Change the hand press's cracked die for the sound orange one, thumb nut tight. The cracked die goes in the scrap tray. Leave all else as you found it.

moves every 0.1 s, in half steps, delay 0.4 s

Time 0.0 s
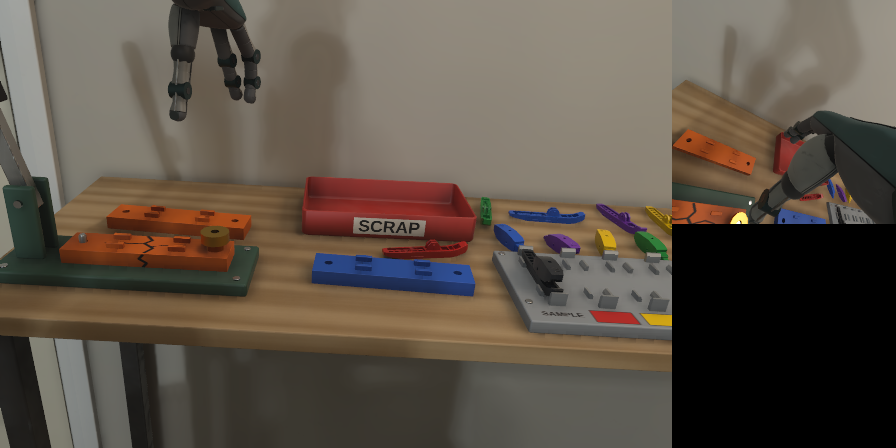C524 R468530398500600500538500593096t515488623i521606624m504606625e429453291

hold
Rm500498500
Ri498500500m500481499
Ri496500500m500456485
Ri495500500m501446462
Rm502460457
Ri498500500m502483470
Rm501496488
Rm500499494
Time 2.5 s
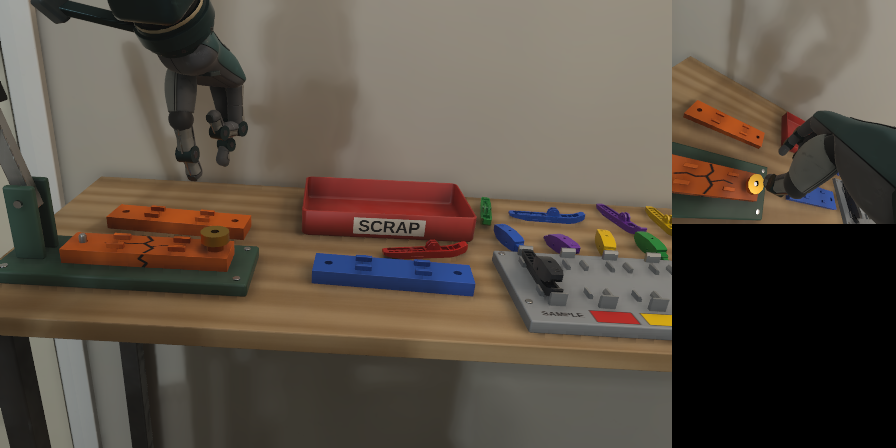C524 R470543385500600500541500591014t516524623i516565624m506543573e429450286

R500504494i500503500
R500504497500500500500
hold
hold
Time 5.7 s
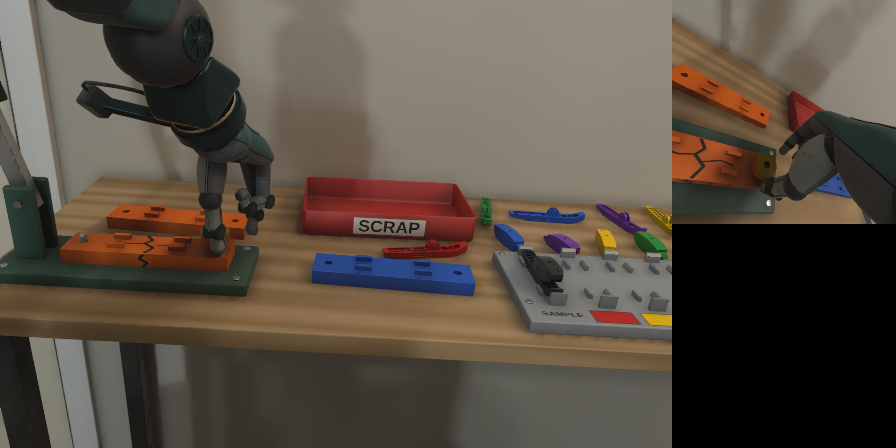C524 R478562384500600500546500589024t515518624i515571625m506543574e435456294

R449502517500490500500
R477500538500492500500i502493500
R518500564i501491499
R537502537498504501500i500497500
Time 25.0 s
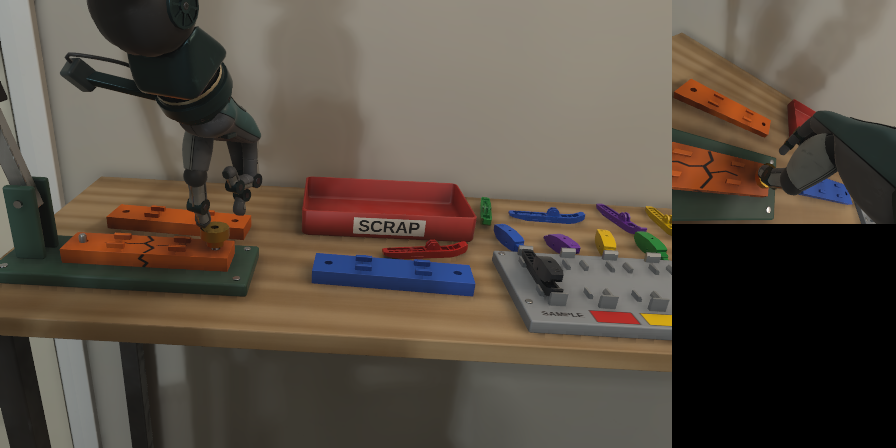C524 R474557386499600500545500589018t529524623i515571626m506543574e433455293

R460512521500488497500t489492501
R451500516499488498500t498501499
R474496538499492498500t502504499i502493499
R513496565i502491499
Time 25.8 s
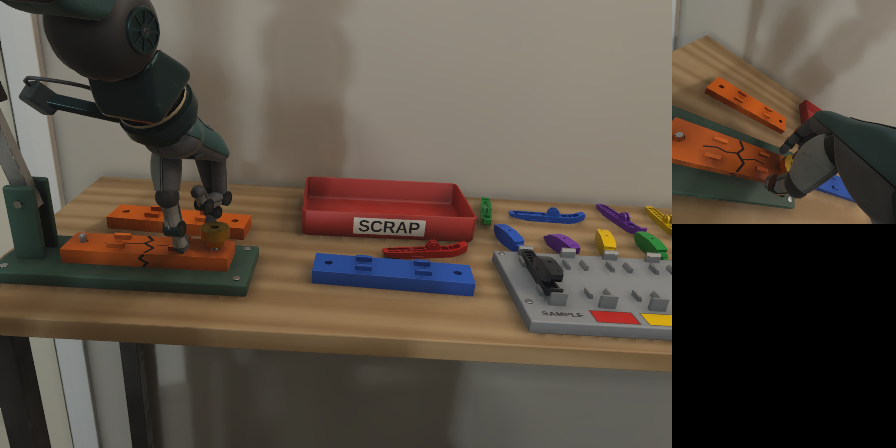C524 R466561384500600500540500592021t514521624i515572625m506543574e431453291

R499500483500500500500t491505499
hold
Rt500501500
Rt502499500
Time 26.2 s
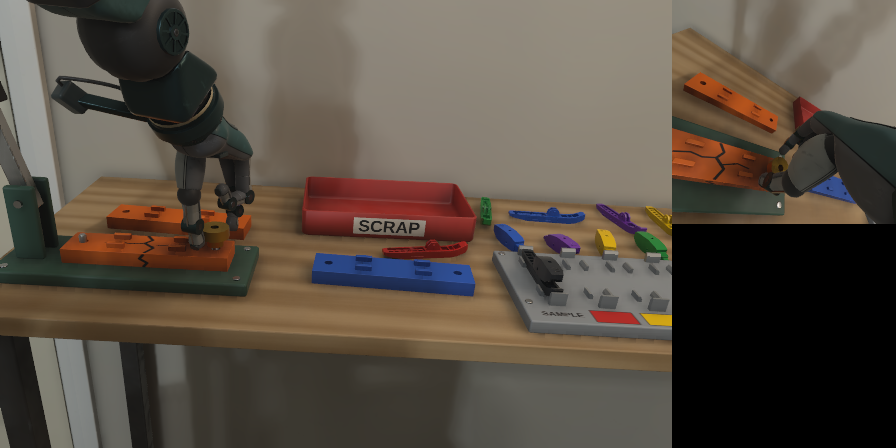C524 R472561384500600500543500590023t518519625i515571625m506543574e433455293

Rt502504500i500495500
hold
Ri500495500
Rt500498500i500495500
Ri500495500
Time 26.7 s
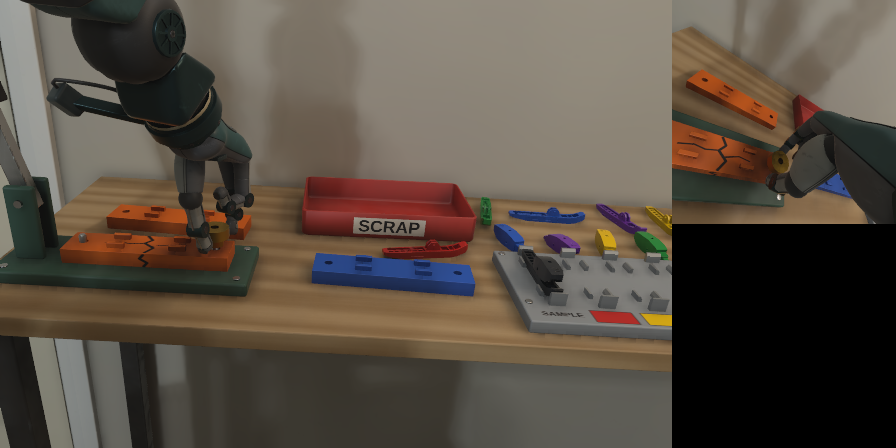C524 R471561382500600500543500590019t514523624i515571625m506543574e433454292

Rt501502500i500498500
Rt501508499i501494498m500500499
Rt501511498i501491497m500500497
R500500500
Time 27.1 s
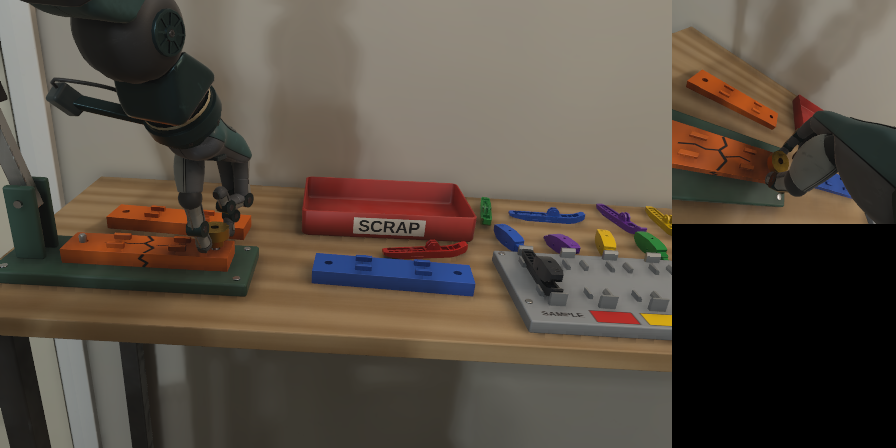C524 R471561382500600500543500590015t514524624i515566626m506543574e433454292

R500496500t501510498i502490497m500500497
R500490500m500500497
R500478500t501511498i502489497m500500497
R501466504t501512497i502488496m500500497
R512462524t500514497i502487496m500500497
R527470548500502500500m500500497
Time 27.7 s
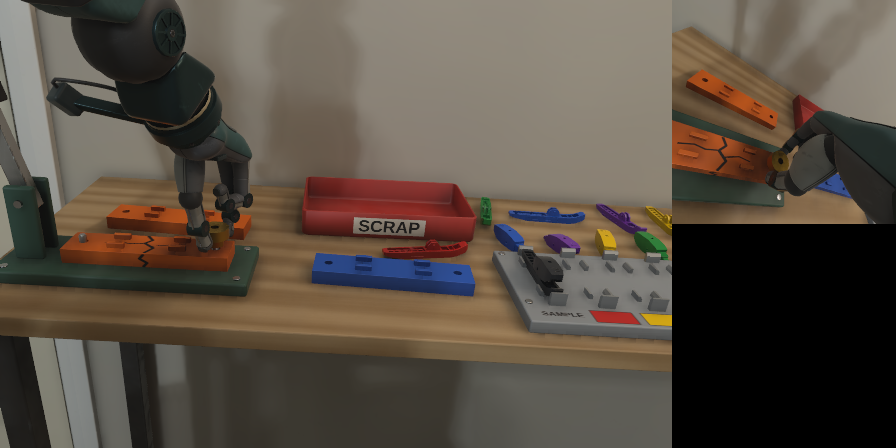C524 R471561382500600500543500590013t515526624i515564625m506544571e433454292

R540486568m500500497
R546498579t501505499i500497500m500500497
R540506568m500501498
R521508534t499497503i498506504m500500510
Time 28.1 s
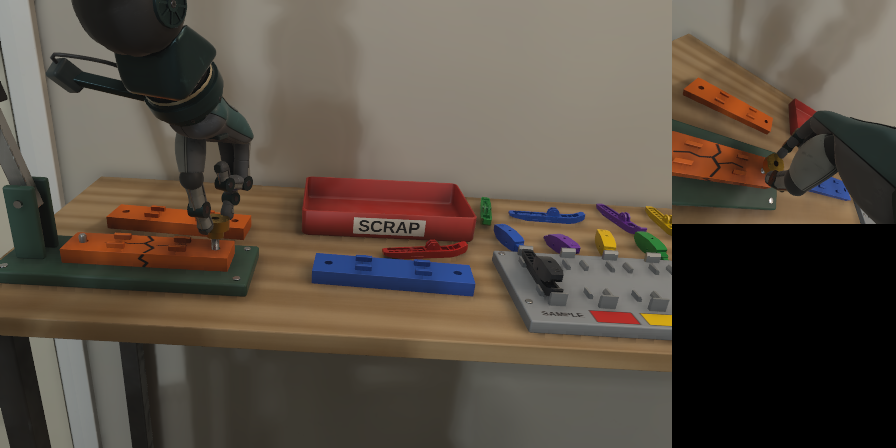C524 R472555384500600500543500590005t515530624i517558624m506544567e432453291

Rt499498502i499504503
R499498498t499500502i499501502
R500500500t500504500i501496500
Rt500505500i501495500
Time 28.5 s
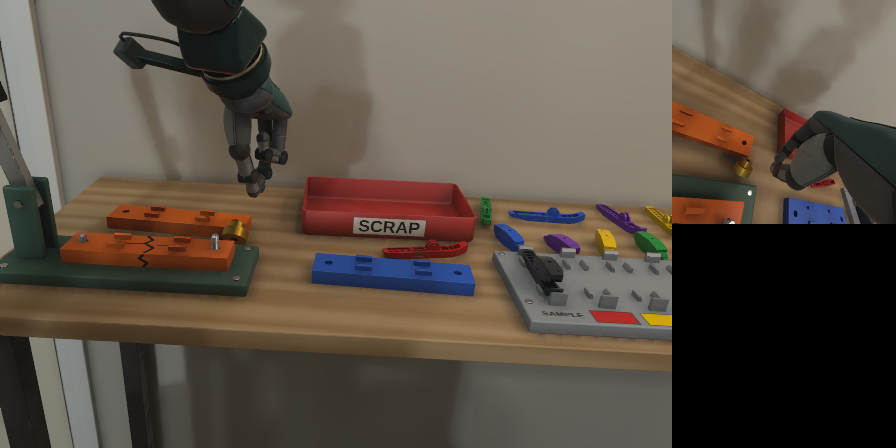C524 R481554399500600499544501590000t516539622i517552622m506544563e437461301

Rt500505500
Rt501505499i501494498
Rt501511497i502488496m500500497
R495500497500498500500t501509496i501490496
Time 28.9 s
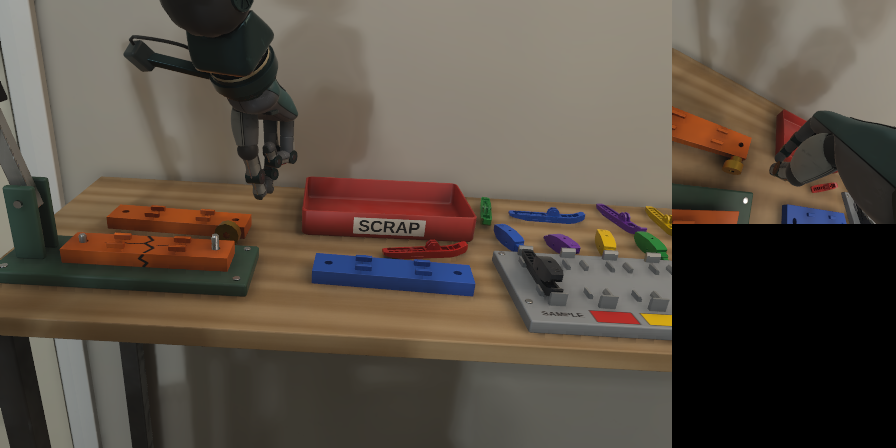C524 R482554400500600500544500590000t515538624i516555626m506544574e438462302

R484500490497494497500t500496499i499504500m500500499
R474500485498490494500t500478500i498523501m500500502
R470502481498488494500t500470500i498531500m500500503
R467500480498486494500i499525499
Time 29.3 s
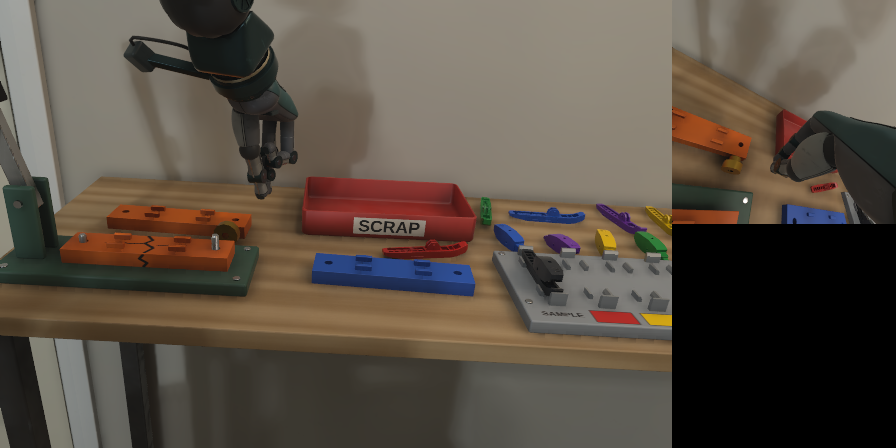C524 R482554400500600500544500590000t515541625i517552626m506544573e438462302

R467500480498486494500i500512499
R467500480499486493500t500496500
R467502480499486493500
R467502480498486494500
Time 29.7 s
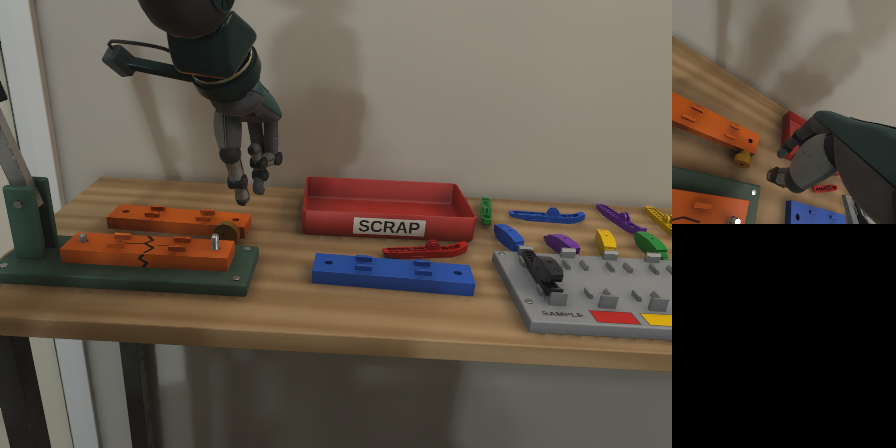C524 R477554397503600499538500593018t515523625i515571627m506544574e436460299

R467502480498486494500
R467500480498486494500
R467500480498486494500
R467502480498486494500
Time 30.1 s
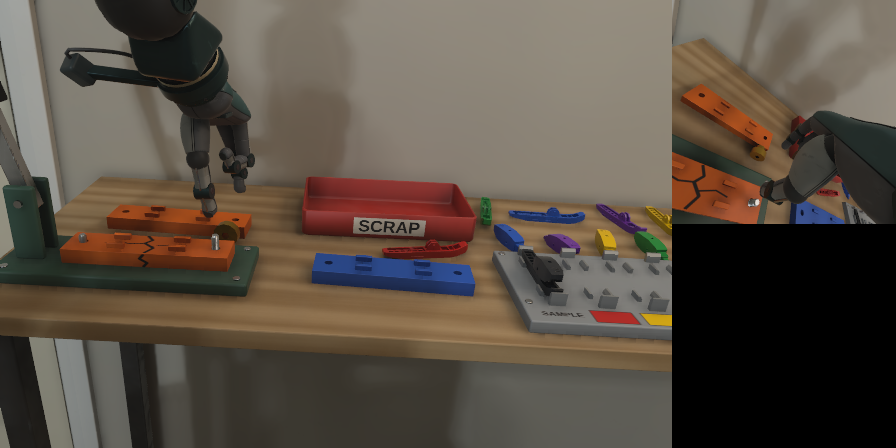C524 R471555393509600499528499596037t515511624i515583626m506544574e432456296

R467506480498486494500
R469510482499486493500
R473518484499488496500
R478524487499492496500
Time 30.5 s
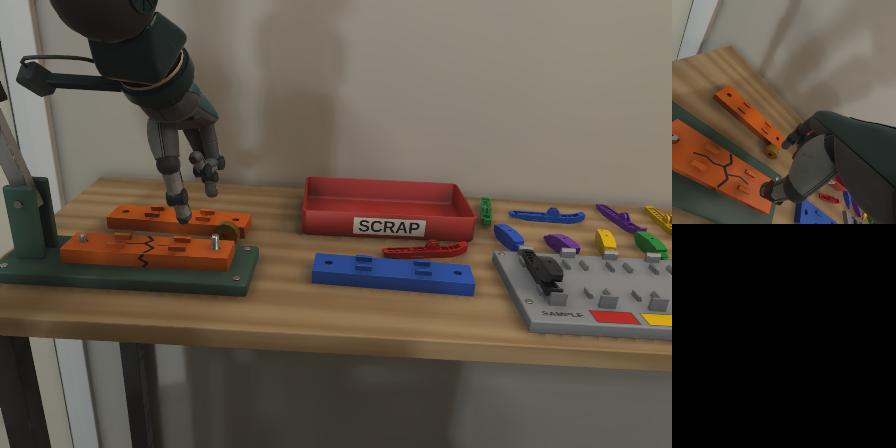C524 R464555388514599498518499598037t515511624i515583626m506544574e429453292

R485530492499496498500
R490532495
R496534498
R497530500500500500500
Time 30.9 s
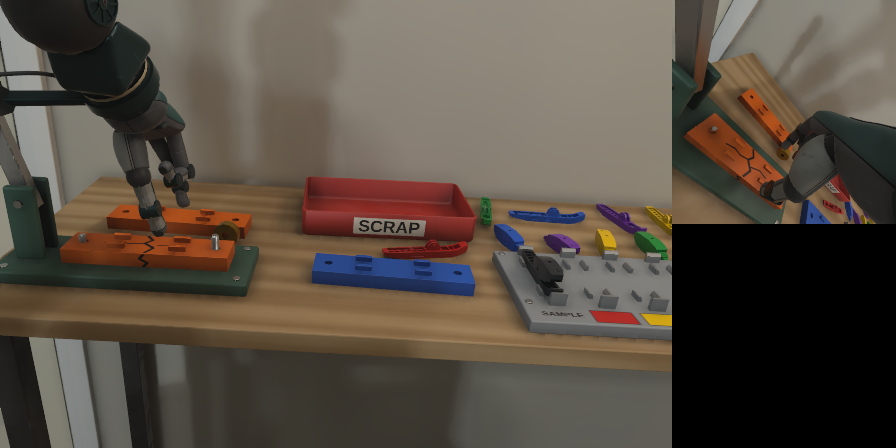C524 R458557384519598499508500600037t515511624i515583626m506544574e427452290

R498520501
R500512500
hold
hold
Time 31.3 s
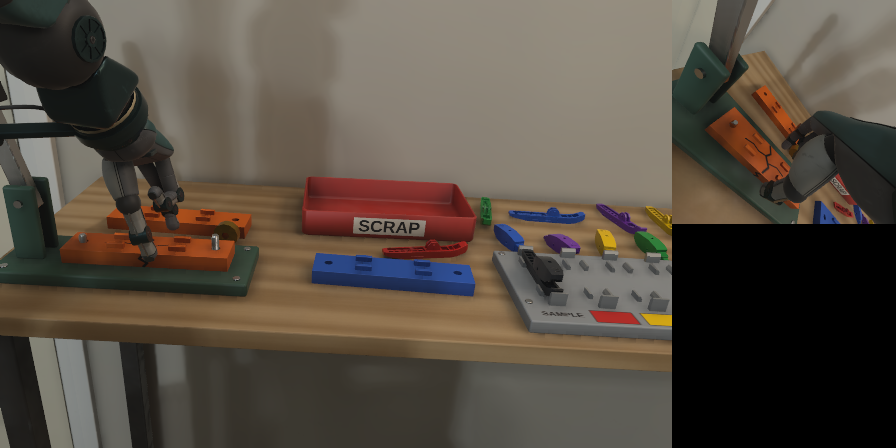C524 R456564383520598499506500600037t515511624i515583626m506544574e427453292

Rt500505500i500497500
Rt500506500i500495500
hold
Rt500504500i500495500
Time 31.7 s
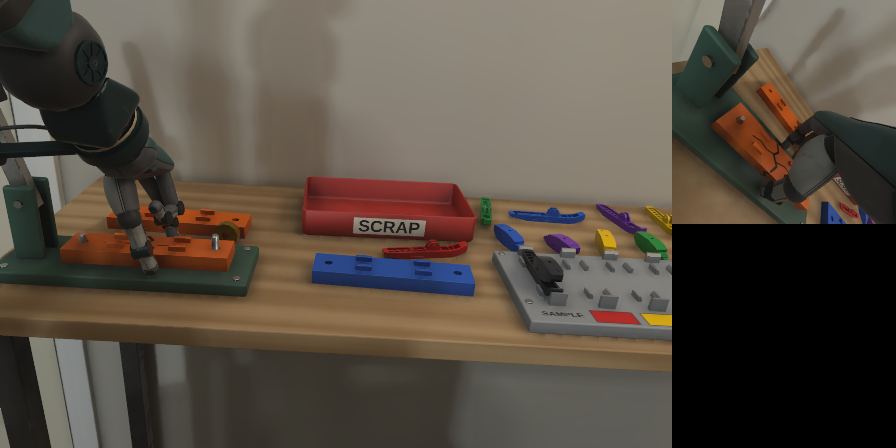C524 R456567383520598499506500600037t515511624i515583626m506544574e427454294

Rt500504500i500495500
Ri500494500
Rt500499500i500494500
Ri500494500
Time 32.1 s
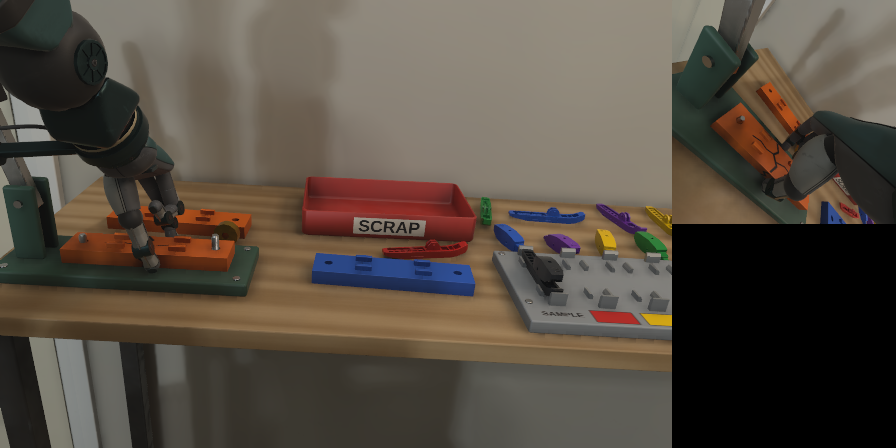C524 R456567383520598499506500600030t515516624i515579626m506544574e427454294

Ri500494500
Rt501499500i501493500
Rt501508499i501492498m500500499
Rt502519497i503483495m500500497
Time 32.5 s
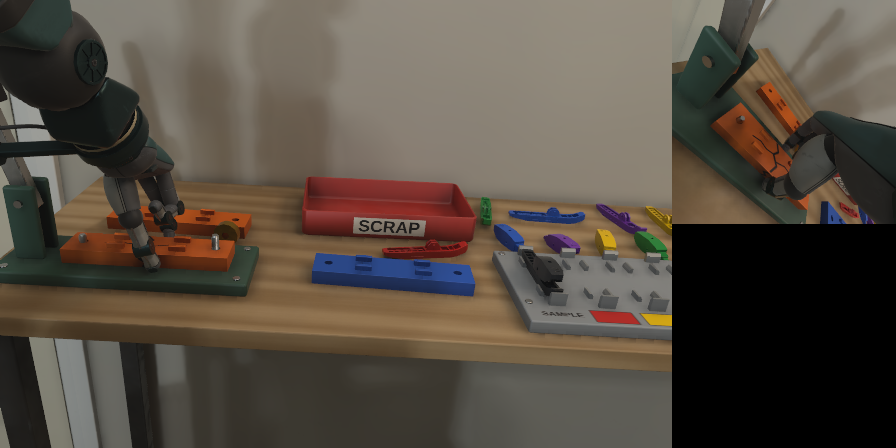C524 R456567383520598499506500600027t514516625i515573626m506544574e427454294

Rt502528493i504475491
R500496500t502528493m500500497
R500492500i503474491m500500497
R500480500t501521496i502479494m500500497
R500468500t501513498i502487497m500500497
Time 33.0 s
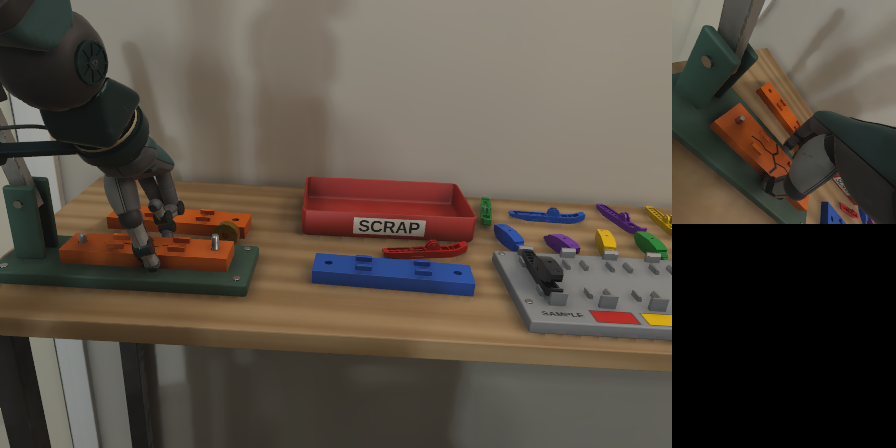C524 R456567383520598499506500600024t515517624i516569625m507544572e427454294

R500462500i502488497m500500497
R500458500i502487497m500500497
R500448500499498498500m500500497
R501438502500496497500t500517497i502484496m500500497
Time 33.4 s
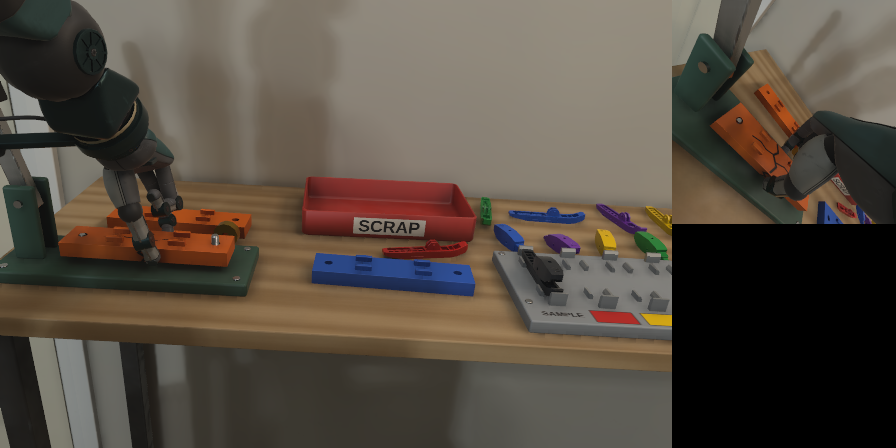C524 R456564383520598499506500600023t515518624i515569625m507544569e427453293

R523444515500496494500
R551456535501498492500m500501498
R574476550501500492500t501520496i502481494
R584490555501502492500t501522495i502479493
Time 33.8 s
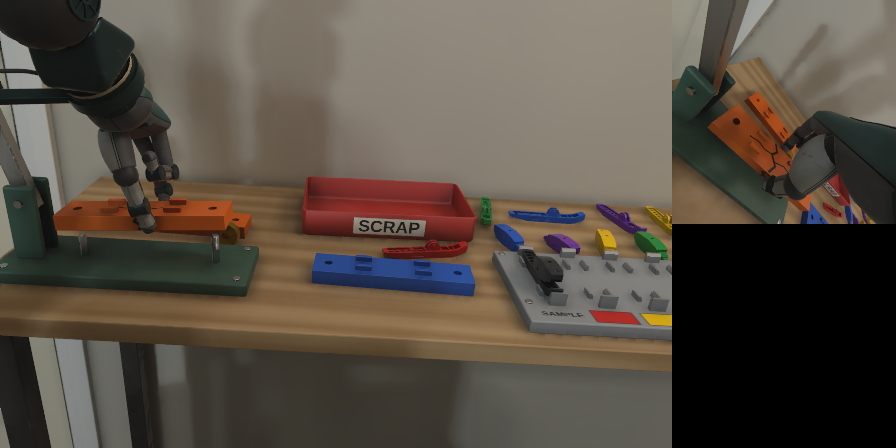C524 R456554383520598499505500600024t516518624i516569626m507544565e425451288

R585498556501502492500t502525494i503476492
R588500557501500492500t502528493i504474491
R588502557501500492500
R588500557501500492500
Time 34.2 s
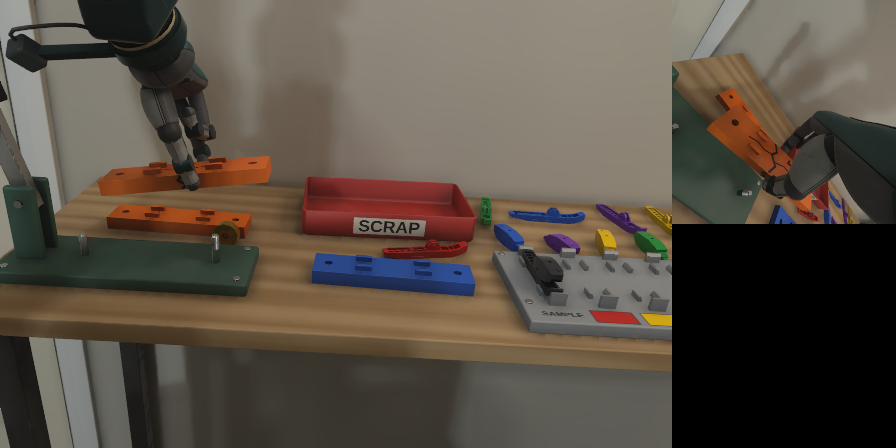C524 R468546391526597499504500600024t515518624i515569625m507545563e428452289

R588500557501500492500
R588500557499498490500
R588500557499498490500
R586500555501498489500
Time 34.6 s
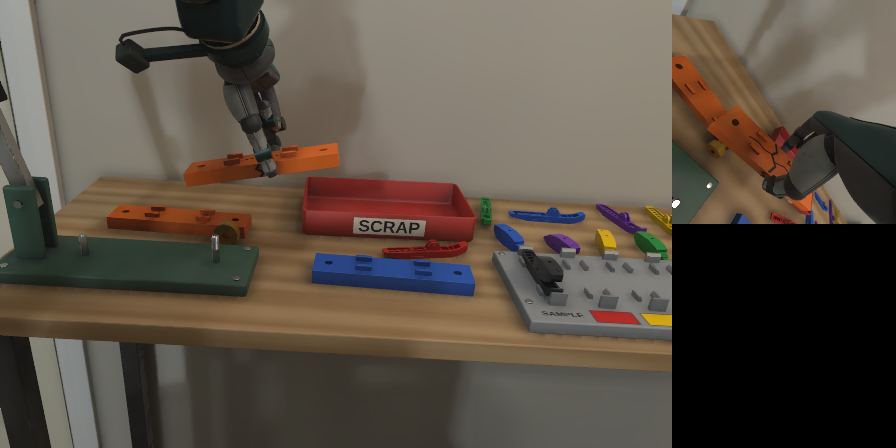C524 R486546403531595499505500600024t515518624i516569625m507545563e436460300

R584504555502498490500
R578506552501498492500
R555518537500498494500
R530528519
